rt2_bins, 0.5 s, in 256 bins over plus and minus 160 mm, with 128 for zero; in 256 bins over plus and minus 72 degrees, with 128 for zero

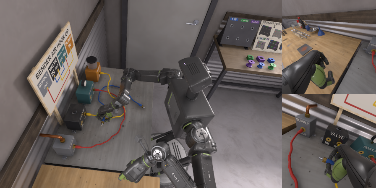R 520 -41 934, 13 27 -95, 95 -32 4, 3, tips 17 34 106, 18 58 109, 7 45 62, -10 42 56, -22 42 50. L 419 305 1052, 31 -31 -90, -71 -70 0, 12, tips 17 -27 107, 17 -66 108, 6 -44 74, -10 -40 66, -22 -39 60. Base. Camera 459 551 1911, -17 -62 -76, -98 15 9

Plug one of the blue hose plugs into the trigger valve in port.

0 138 132 147 134 143 82 255 127 121 133 126 134 134 128 128 128 128 129 127 128 128 128 128 128 128 128 128 128 221 128 128 128 128 128 128 128 128 128 128 128 128 128 128 128 128 128 128
